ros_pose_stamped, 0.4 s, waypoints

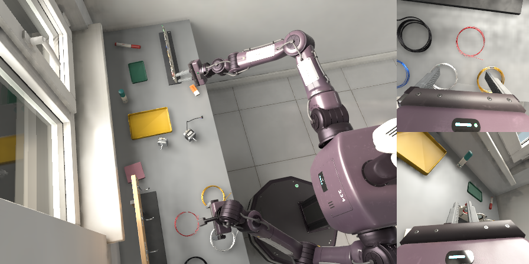R 521 -685 84, 86 -21 -46, 22 -66 72, 18. L 516 -9 90, 27 -3 -96, -1 -100 3, 110. Camera 604 137 1356, -8 -38 -92, -98 20 0
right_pose: {position: {x: 0.5213, y: -0.6850, z: 0.0844}, orientation: {x: 0.803, y: 0.293, z: 0.430, w: 0.290}}
right_gripper: {position: 0.0185}
left_pose: {position: {x: 0.5159, y: -0.0091, z: 0.0900}, orientation: {x: 0.991, y: -0.001, z: 0.135, w: 0.015}}
left_gripper: {position: 0.1100}

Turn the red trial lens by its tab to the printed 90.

right_pose: {position: {x: 0.5330, y: -0.6976, z: 0.0764}, orientation: {x: 0.774, y: 0.326, z: 0.429, w: 0.332}}
left_pose: {position: {x: 0.5159, y: -0.0102, z: 0.0897}, orientation: {x: 0.991, y: -0.001, z: 0.133, w: 0.014}}
